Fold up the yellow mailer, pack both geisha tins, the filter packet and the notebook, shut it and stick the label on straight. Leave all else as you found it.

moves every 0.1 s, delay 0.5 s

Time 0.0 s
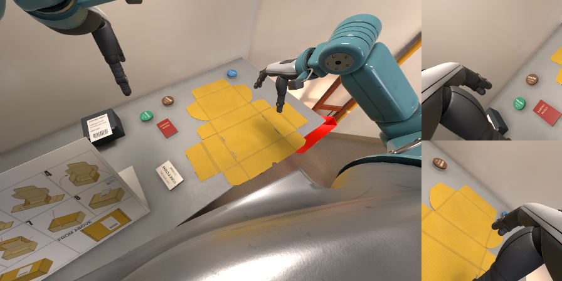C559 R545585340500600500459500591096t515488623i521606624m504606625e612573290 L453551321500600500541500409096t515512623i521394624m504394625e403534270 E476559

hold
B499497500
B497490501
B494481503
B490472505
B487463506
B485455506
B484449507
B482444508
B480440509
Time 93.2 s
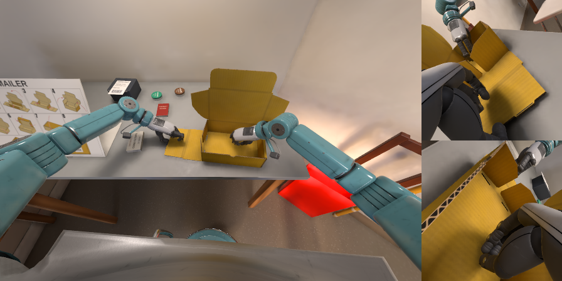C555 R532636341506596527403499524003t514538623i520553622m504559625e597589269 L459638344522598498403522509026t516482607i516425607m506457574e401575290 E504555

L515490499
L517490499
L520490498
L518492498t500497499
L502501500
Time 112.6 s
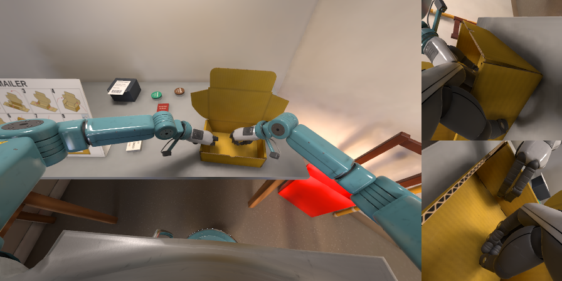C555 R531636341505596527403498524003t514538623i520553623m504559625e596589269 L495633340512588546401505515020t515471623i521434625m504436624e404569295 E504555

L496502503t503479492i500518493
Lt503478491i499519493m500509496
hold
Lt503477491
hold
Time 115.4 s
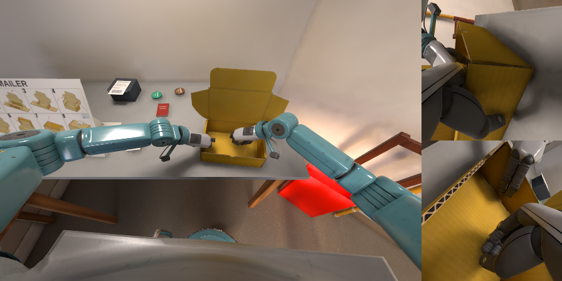C555 R531636341505596527403498524003t514538623i520553623m504559625e596589269 L493633340513581558401504516004t515464623i520445624m505444624e401575290 E504555

hold
hold
L498512502498501501500t502490497i500505498m500501500
L498507504492502502500t501497500i500501500
L497502505490502502500t501501500i500499500m500499500
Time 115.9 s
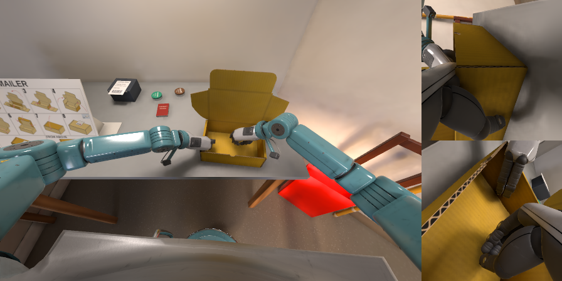C555 R531636341505596527403498524003t514538623i520553623m504559625e596589269 L493635340514577563401505515004t514465623i521446624m505445623e401578288 E504555

L497497506490502501500t501502500i500499500m500499500
L497496506494501501500t500502500i500499500m500498500
R504516497 Lt500503500i500499499m500498499
R505498495 L499501502499500500500t501507500i500493499m500492499
R505476493 Lt501508500i499488499m500488500
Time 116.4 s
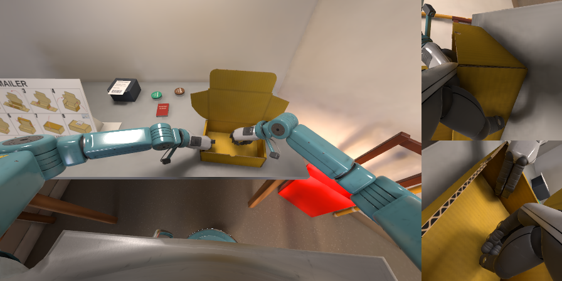C555 R531636341505596527403498524003t514538623i520553623m504559625e596589269 L493635340513582555401504516006t513465624i521445624m505444624e402571293 E504555

R504456493t501497501i501504502m500501501 Lt501507501i499487500m500488501
R506448493t500495501i500505501m500504501 L499497497t501503501i500494501m500496502
R516453491499500500500t500489500i500509500m500509500 L497481489t501506501i500495501m500495501
R526459489498500501500t500485500i500514500m500513500 L494464480i500498501m500498501
R532462486495500501500t500482500i500517500m500517500 L490455475t500509500i500492500m500492500e476480491
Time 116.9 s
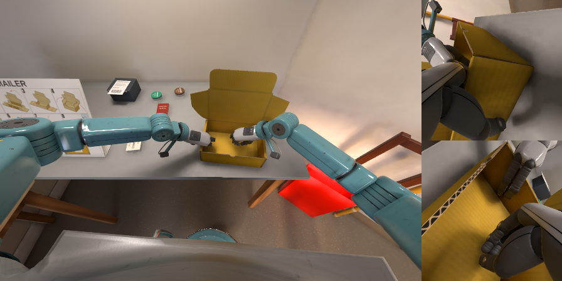C555 R532634338506597525403500524006t515537624i521557624m504559625e598587268 L492634340512587548402505517017t514470623i521438624m505438623e402567294 E504555

R535465484493500501500t500481500i500518500m500518500 L483457478499499500500t500513500i500488500m500488500
R536466483492500502500t500481500i500518500m500517500 L468471491498497501500t500517500i500484500m500484500
R536467482491500502500t500483500i500516500m500516500 L455486503496495501500t500517500i500484500m500483500
R535467482491500502500i500511500m500511500 L448493509496494501500
R535466482491500502500 L446495511496494501500
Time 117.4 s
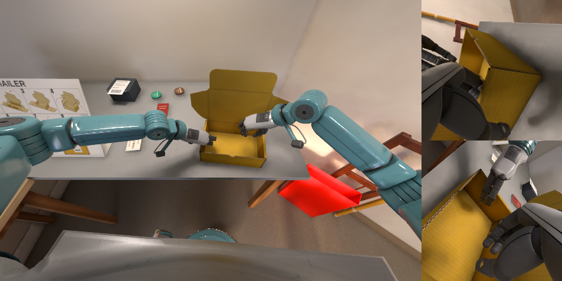C555 R540610334505597524403499524029t515525624i521569625m504569625e609578267 L490623334513587548402505517036t515479624i521427625m504427625e395562292 E504555

R536466482491500502500 L446496512496494501500
R534469483491500502500 L447496512496493501500
R521481489 L447496512496493502500
L446496511496494502500
R501500500 L446497512496494501500
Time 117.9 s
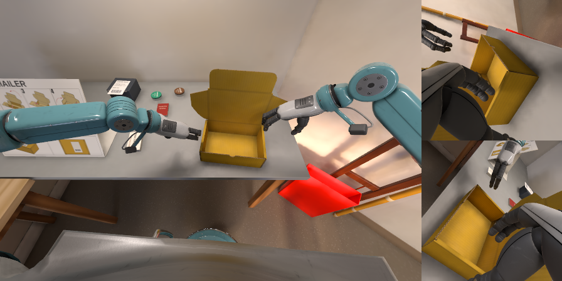C555 R559591324502599510403499525077t515501624i521593626m504593626e621566260 L469611333508589546401504510077t515499625i521407625m504407625e380552280 E504555

R500500501499500500500 L447497512496494501500
L448501511496494501500
L451509511496494501500e497497494
L465527508498495501500e501502502
L482539504499498501500e504510506
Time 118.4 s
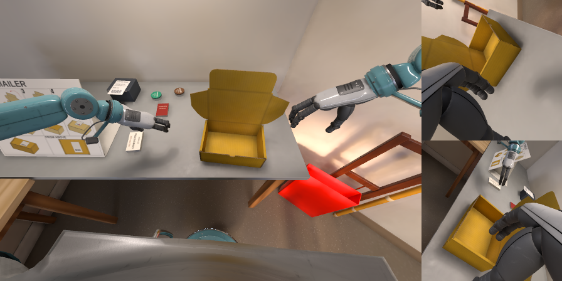C555 R570581318500600501403499525079t515500624i521594626m504594625e624561257 L440609339501592540400502498080t515501624i521406625m504406625e371547268 E504555

L494531501
hold
L500501500
hold
hold
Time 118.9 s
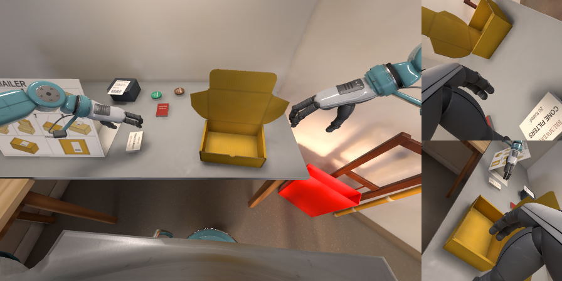C555 R570581318500600500403500525079t515500624i521594626m504594625e624561258 L417616344497594534401501488080t515501624i521406625m504406625e370548265 E504555

hold
R501500499 L500500499
R501500498 L500499498
hold
hold
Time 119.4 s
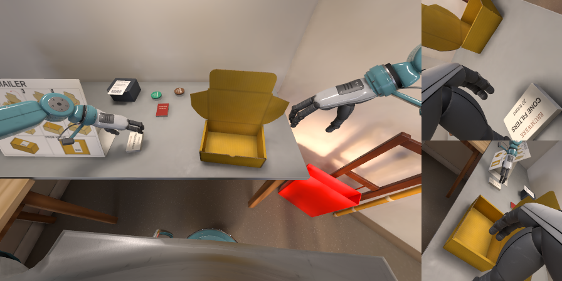C555 R570581318500600500403500525079t515500624i521594626m504594625e624561258 L416621344496594534401500488080t515501624i521406625m504406625e371549266 E504555

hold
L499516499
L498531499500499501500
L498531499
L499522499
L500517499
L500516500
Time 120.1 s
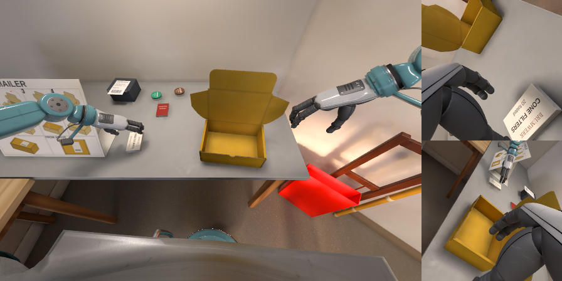C555 R570581317500600500403500525079t515500624i521594626m504594625e624561257 L416621343496594534401500488080t515501624i521406625m504406625e371550266 E504555

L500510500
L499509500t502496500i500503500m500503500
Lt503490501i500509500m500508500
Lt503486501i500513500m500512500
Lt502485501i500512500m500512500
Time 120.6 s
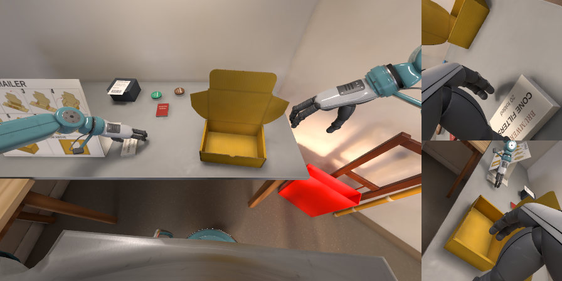C555 R570581317500600500403500525079t515500624i521594626m504594625e624561257 L416634343495594534401499487081t514502624i521406625m504406625e373555268 E504555

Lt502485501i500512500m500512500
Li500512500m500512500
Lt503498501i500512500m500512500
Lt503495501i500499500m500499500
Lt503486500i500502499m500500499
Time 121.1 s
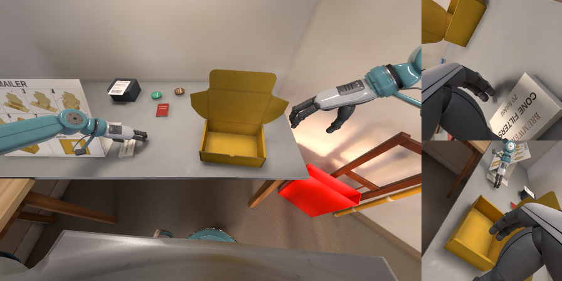C555 R570581317500600500403500525079t515500624i521594626m504594625e624561258 L415635343493594534401497486067t513499624i521418625m504416625e373554268 E504555

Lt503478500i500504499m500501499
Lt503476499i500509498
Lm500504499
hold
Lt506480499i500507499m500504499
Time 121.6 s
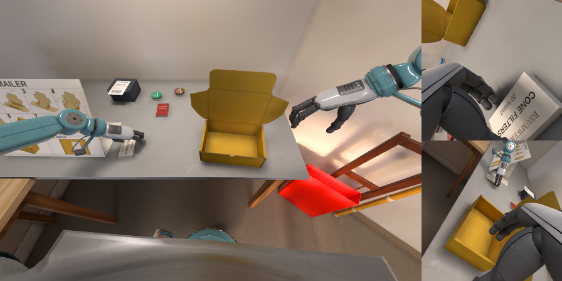C555 R570581317500600500403500525079t515500624i521594626m504594625e624561258 L415635343493594534401497486057t513499624i521428625m504427626e373554268 E504555

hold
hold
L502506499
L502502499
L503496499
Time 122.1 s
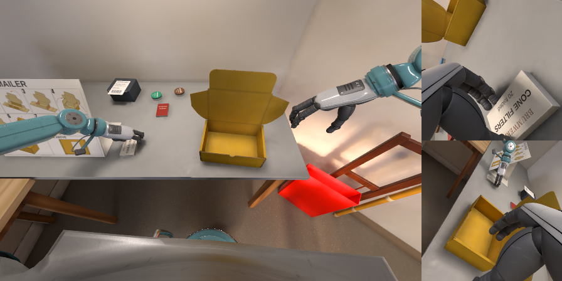C555 R570581317500600500403500525079t515500624i521594626m504594625e624561257 L415635344493594535401497486045t510491624i521432624m505431624e373555268 E504555

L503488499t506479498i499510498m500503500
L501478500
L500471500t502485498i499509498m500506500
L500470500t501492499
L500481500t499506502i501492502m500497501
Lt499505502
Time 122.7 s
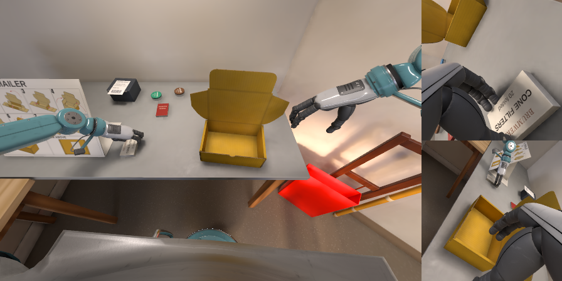C555 R570581317500600500403500525079t515500624i521594626m504594625e624561257 L415634343494594534401498487042t512488624i522430625m505432624e372554267 E504555

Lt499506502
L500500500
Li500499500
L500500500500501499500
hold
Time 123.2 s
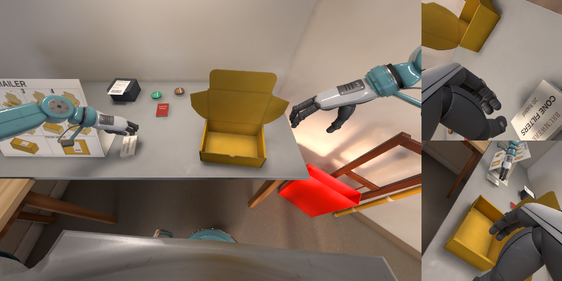C555 R570581317500600500403500525079t515500624i521594626m504594625e624561257 L415622343495594534401499487018t516470623i521438624m505436624e370550265 E504555

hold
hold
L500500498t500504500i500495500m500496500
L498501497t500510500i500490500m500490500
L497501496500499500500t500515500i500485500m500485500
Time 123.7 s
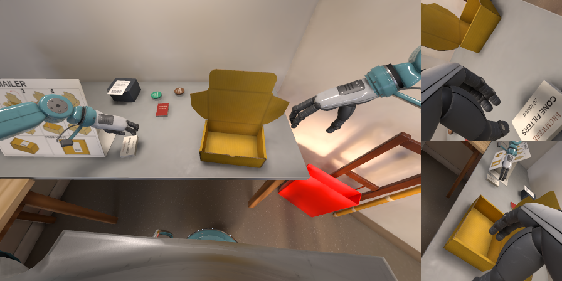C555 R570581317500600500403500525079t515500624i521594626m504594625e624561257 L415622343496594534401500488026t515474624i521433625m505433625e370550265 E504555

L497501497t500518500i500483500m500483500
L498501497t500519500i500482500m500482500
L498501497
L498501496
L497502496
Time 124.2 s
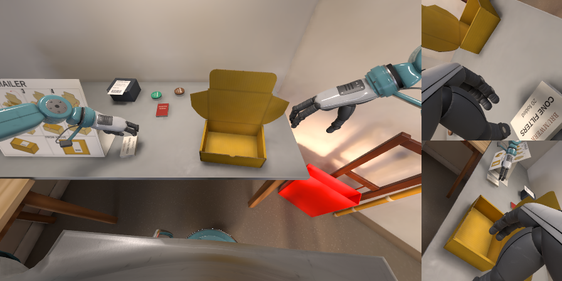C555 R570581317500600500403500525079t515500624i521594626m504594625e624561257 L415622342496594534401500488043t515482624i522424625m504424625e370550264 E504555

L497502497
L497501497
L497501497500499500500
L497501497
L498502497
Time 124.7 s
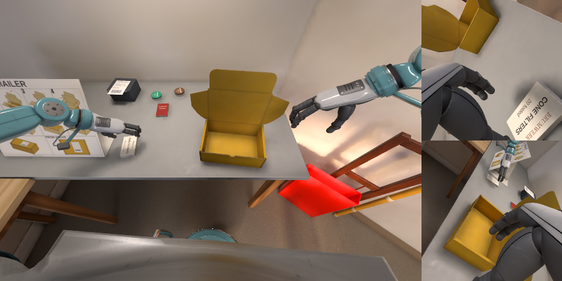C555 R570581317500600500403500525079t515500624i521594626m504594625e624561257 L414622340496594534401500488079t515501624i522407625m504406625e369549262 E504555

L499502497
L499502498
L498503498
L497510497
L497518497
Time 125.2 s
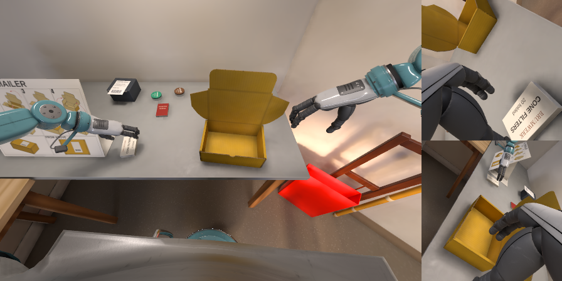C555 R570581317500600500403500525079t515500624i521594626m504594625e624561257 L412623339496594534401500487080t515501624i522406625m504406625e369549261 E504555

L499521498
L500520499
L500519500
L500517500
L500511500
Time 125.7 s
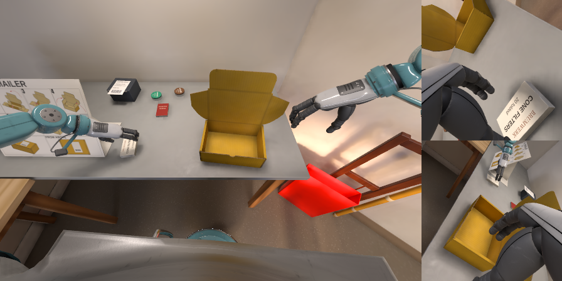C555 R570581317500600500403500525079t515500624i521594626m504594625e624561257 L411627337496594534401500487080t515501624i522406625m504406625e369550260 E504555

hold
hold
Lt500497500i500504500m500503500
Lt500492500i500509500m500509500
Lt500488500i500513500m500512500
